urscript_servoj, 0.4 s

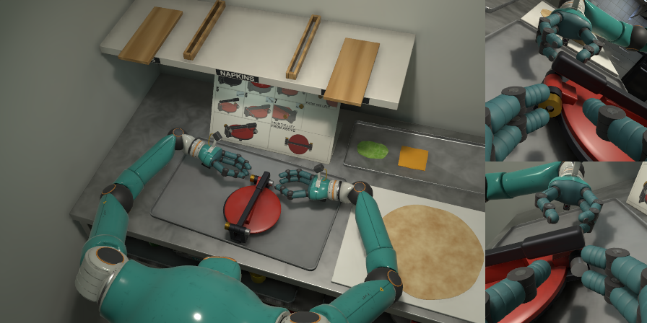R joints 58 37 -40 65 137 -64 17, 551 -21 68, -3 99 -14, 97 0 -24, 25, tips 0 -21 145, 12 21 147, -12 20 146. L joints 63 42 -41 52 141 -82 25, 555 108 68, -13 -97 -20, -88 2 47, 27, tips 0 22 145, 12 -22 147, -12 -22 147. Torso joints 473. Base. Camera -347 -330 1374, 56 27 -78, 35 -93 -7
servoj([1.0174, 0.6433, -0.6981, 1.1287, 2.3966, -1.1182, 0.2884]) # right
rq_move(205) # right
set_thumb([0.000, -0.021, 0.145]) # right
set_index([0.012, 0.021, 0.147]) # right
set_middle([-0.012, 0.020, 0.146]) # right
servoj([1.0915, 0.7257, -0.7209, 0.8994, 2.4543, -1.4283, 0.4418]) # left
rq_move(201) # left
set_thumb([0.000, 0.022, 0.145]) # left
set_index([0.012, -0.022, 0.147]) # left
set_middle([-0.012, -0.022, 0.147]) # left
set_torso([0.473])
set_base([0.000, 0.000, 0.0000])

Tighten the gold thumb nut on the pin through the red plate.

servoj([1.0153, 0.6071, -0.6963, 1.0554, 2.3877, -1.1451, 0.2389]) # right
rq_move(204) # right
set_thumb([0.000, -0.022, 0.145]) # right
set_middle([-0.012, 0.021, 0.146]) # right
servoj([1.1074, 0.6761, -0.7289, 0.7868, 2.4358, -1.4685, 0.3887]) # left
rq_move(200) # left
set_thumb([0.000, 0.023, 0.146]) # left
set_middle([-0.012, -0.021, 0.147]) # left
